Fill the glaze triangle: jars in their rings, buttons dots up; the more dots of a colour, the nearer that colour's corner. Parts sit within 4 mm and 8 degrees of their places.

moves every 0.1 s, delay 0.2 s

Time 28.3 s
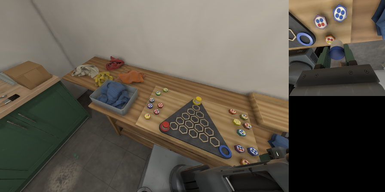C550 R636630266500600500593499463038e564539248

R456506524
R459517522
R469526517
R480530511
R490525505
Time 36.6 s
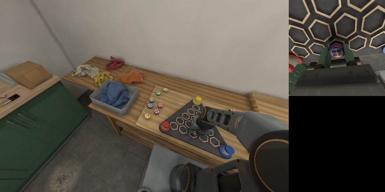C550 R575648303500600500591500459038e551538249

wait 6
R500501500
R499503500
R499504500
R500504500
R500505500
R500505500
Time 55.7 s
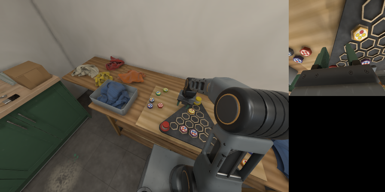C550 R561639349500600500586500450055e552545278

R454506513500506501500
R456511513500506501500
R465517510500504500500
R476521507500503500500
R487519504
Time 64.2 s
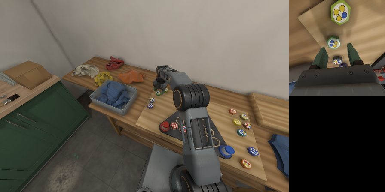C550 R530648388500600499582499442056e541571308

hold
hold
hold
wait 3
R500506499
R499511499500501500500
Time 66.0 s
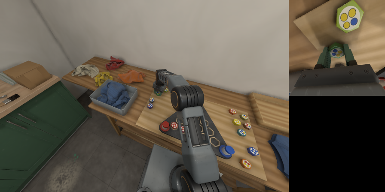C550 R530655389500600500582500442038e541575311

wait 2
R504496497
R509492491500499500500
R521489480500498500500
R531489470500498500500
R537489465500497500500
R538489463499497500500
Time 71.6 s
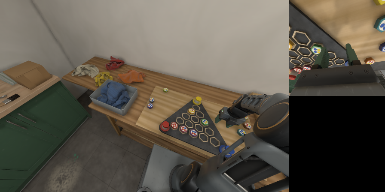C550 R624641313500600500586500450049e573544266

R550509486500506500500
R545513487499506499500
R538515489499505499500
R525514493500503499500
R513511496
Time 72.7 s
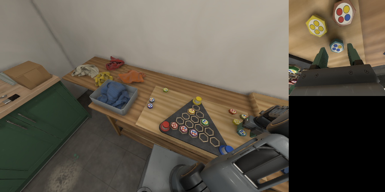C550 R653649305500600500579500438056e591555269

hold
R500506500
R500511500
R500511501
R500509501500500500476
R499506500
hold
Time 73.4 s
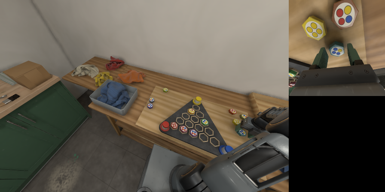C550 R653654305500600500579500438056e593556270

R500500500
hold
hold
hold
hold
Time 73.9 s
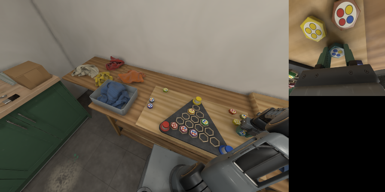C550 R653655305500600500579500438038e594556270

R500501500500500500492
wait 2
R498494500
R493488500500499500500
R479483500500497500500
R465482501500495500500
R456484501500494500500
R452488500500494500500
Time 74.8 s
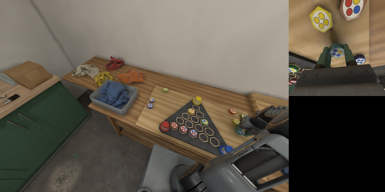C550 R644648305500600500581500442038e585550267

R451492500500494500500
R450494501500493501500
R450496501500493501500
R452499501500494501500
R457504501500494501500
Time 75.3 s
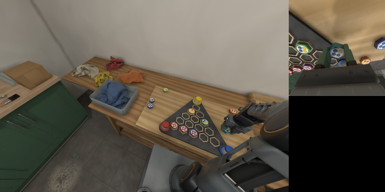C550 R617644305500600500588500452038e568542261

R465507501500495500500
R478509500500497500500
R491509500
R498506500
hold
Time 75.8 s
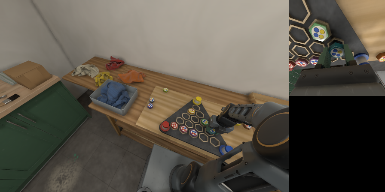C550 R602647306500600500591500459038e561540259

hold
hold
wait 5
R500501500
R500502501
R500503501
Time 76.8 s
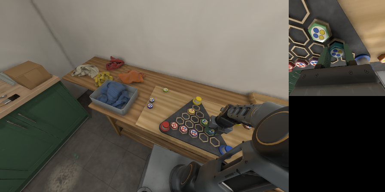C550 R601648306500600500591500459038e562540259

R500505500
R500506500
R500505500
R500504500
hold
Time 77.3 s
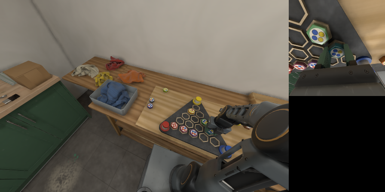C550 R601651306500600500591500459038e563541261

R500500500500500500511
hold
hold
hold
hold
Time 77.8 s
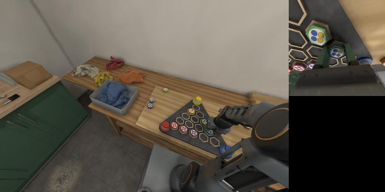C550 R601651306500600500591500459049e563541261

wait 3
R500493500
R501485499
R506475492500502500500
R513469483500505500500
R519472473500507500500
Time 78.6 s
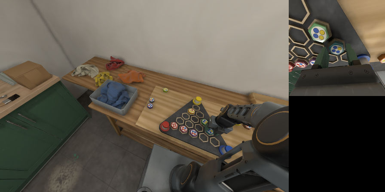C550 R602645304500600500591500458049e560539256

R525480467500509500507
R528488463500511500500
R529495461499511500500
R529501461499511500500
R530507461499511500500
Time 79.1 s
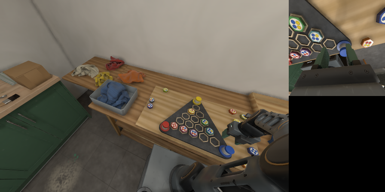C550 R616635286500600500582500443055e556538249

R529514462500511500500
R526520465500510500500
R520525473499508500500
R514527481499505499500
R507522490499503499500
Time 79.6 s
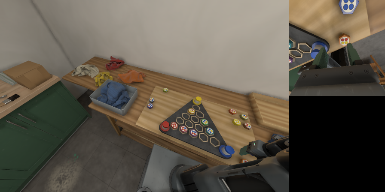C550 R630643267499600500569501428056e567540249

R502514497
R501507500
hold
hold
hold
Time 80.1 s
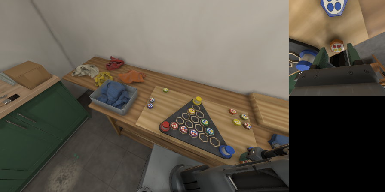C550 R632650264500600499567500426056e573541250

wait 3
R500506500
R500511499
R500511499
R500508500500500500477
R500505501
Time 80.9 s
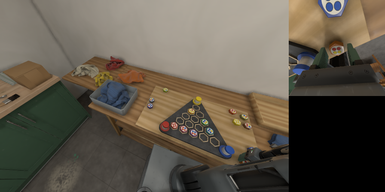C550 R632653264500600499567500426056e575542250

R500503500
hold
hold
hold
hold
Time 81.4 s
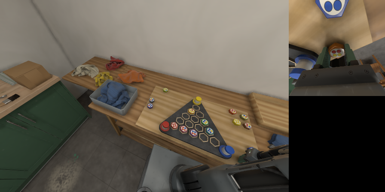C550 R632655264500600499567500426038e576543251

hold
R500500500500500500492
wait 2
R499492501
R498482503
R491471510500499500500
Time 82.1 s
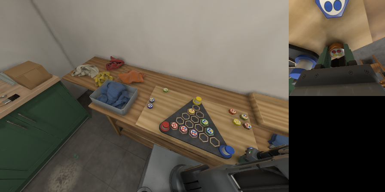C550 R632654264500600499567500426038e575542251

R484464518500497500500
R476466526500495500500
R471472532500494501500
R469478536500494501500
R467482538501494501500
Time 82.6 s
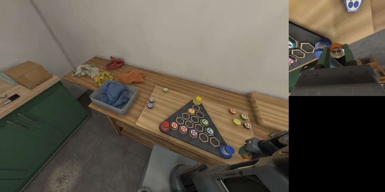C550 R622637276500600499572499431038e558538248

R466487540501493501500
R465491540500493500500
R465494540500493500500
R465496540501493501500
R465499541501493501500
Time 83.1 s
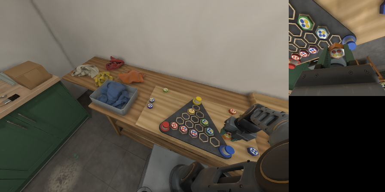C550 R603630297501600499580499441038e551538246

R465503541500493501500
R465507541500493500500
R465511541501493500500
R466517539501493501500
R469523536501494501500
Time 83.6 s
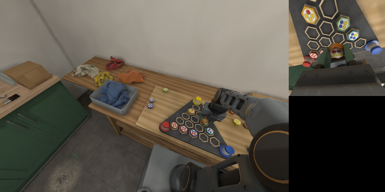C550 R584632320501600499588499452038e553538254

R476529529501496501500
R483531519500497500500
R491526510500498500500
R497517504
R500508500
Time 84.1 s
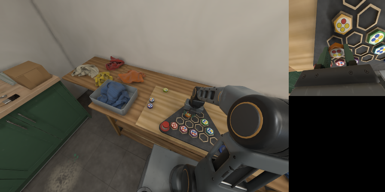C550 R572646333500600499591499459038e556542270

hold
hold
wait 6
R500501501
R500503501
R500505501
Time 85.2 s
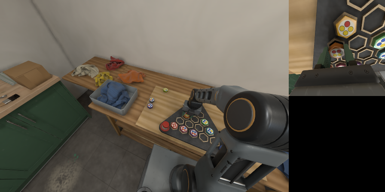C550 R572648333500600499591500459038e556543271

R500505500
R500505499
R500506499
R500504500
hold
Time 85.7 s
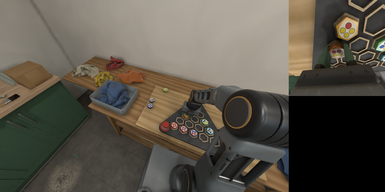C550 R572651333500600499591500459038e557543273

R500500500500500500511
hold
hold
hold
hold
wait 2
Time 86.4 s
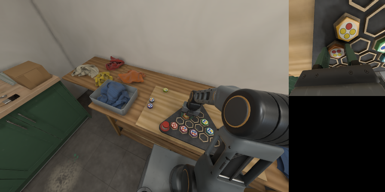C550 R572651333500600499591500459049e557544274

hold
R500492501
R497482502
R485474505501498500500
R471470510500496500500
R459476515500495500500
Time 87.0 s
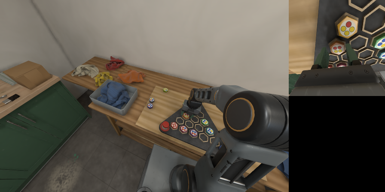C550 R569644334500600500592500460049e555542270

R453486518500494500507
R450494520500493500500
R449499520500493501500
R449504519500493501500
R450507519500494500500
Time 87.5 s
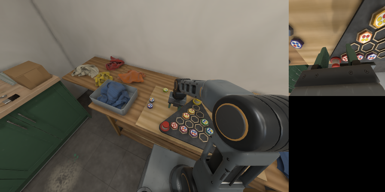C550 R544637344500600500596500471050e548543272

R450511519500494500500
R451515519500494501500
R457519516500494501500
R466521513500495500500
R479519508
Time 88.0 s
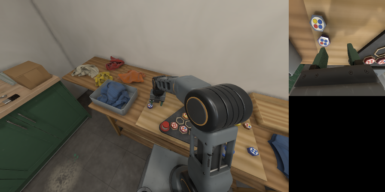C550 R517643354500600499598499483056e538550285

R491514504501499501500
R498507501
R500503500
hold
hold
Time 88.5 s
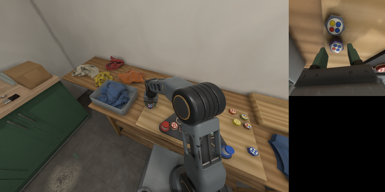C550 R511650356500600500599500485056e534553289

hold
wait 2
R500506500
R500511500
R500511500
R501509500500500500477
